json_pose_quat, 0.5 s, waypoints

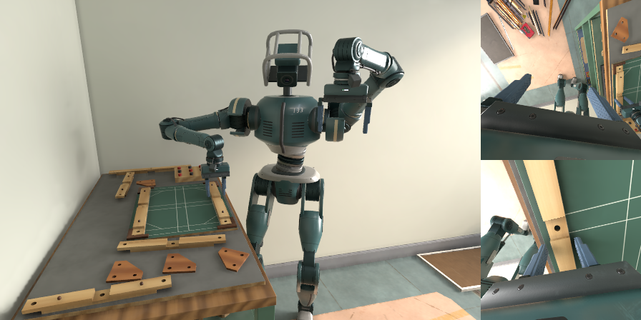R 329 -233 47, 0 0 -100, 50 -87 0, 52. L 511 234 366, 0 0 -100, 0 -100 0, 110. Base. Camera 1428 221 529, -92 -29 -28, -30 95 -1
{"right": {"position": [0.329, -0.233, 0.047], "rotation": [0.001, -0.966, -0.257, -0.002], "gripper": 0.052}, "left": {"position": [0.511, 0.234, 0.366], "rotation": [0.000, -1.000, 0.000, -0.001], "gripper": 0.110}, "base": [0.000, 0.000, 0.000]}

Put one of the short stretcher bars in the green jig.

{"right": {"position": [0.389, -0.288, 0.086], "rotation": [0.001, -0.997, -0.082, -0.003]}}
